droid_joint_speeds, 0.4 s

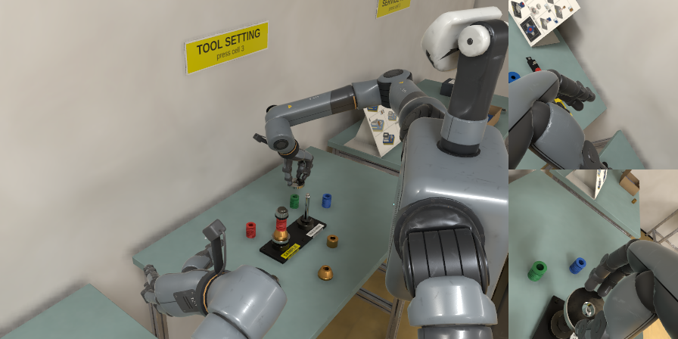R joints 34 87 -50 97 -117 100 -42, 424 -477 1049, 0 -1 -100, -46 -89 1, 38, tips 15 20 123, 26 73 124, 6 77 124, -14 43 56. L joints -17 49 36 128 -92 67 -103, 443 259 1309, 32 -90 -30, -80 -43 42, 96, tips 17 13 122, 29 -106 123, 6 -107 125, -18 -107 121. Torso joints 832. Base. Camera 166 764 1807, 26 -83 -50, -95 -31 1

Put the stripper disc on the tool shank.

[-0.28, 0.23, 0.00, 0.21, 0.25, -0.14, 0.43, 0.76, 0.000, 0.000, 0.000, 0.000, 0.000, 0.000, 0.000, 0.000, 0.000, 0.000, 0.000, 0.000, 0.00, 0.00, 0.00, 0.00, 0.00, 0.00, 0.00, 0.00, 0.000, 0.000, 0.000, 0.000, 0.000, 0.000, 0.000, 0.000, 0.000, 0.000, 0.000, 0.000, 0.000, 0.000, 0.000, 0.000]
